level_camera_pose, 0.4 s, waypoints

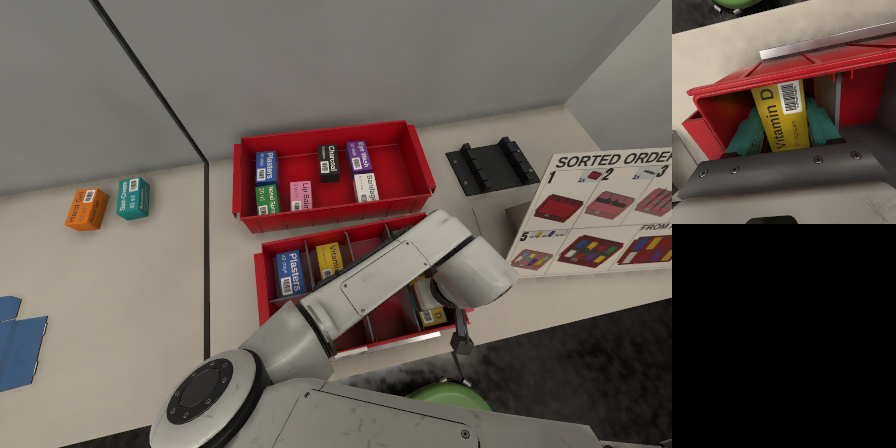R 192 577 92, 0 100 0, -98 0 -20, 55. Base. Head -24 65. Camera 1413, 0 90 43, 100 0 0
R548644273500600500402500480055 B500500500 E500500

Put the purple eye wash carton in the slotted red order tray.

R547621275
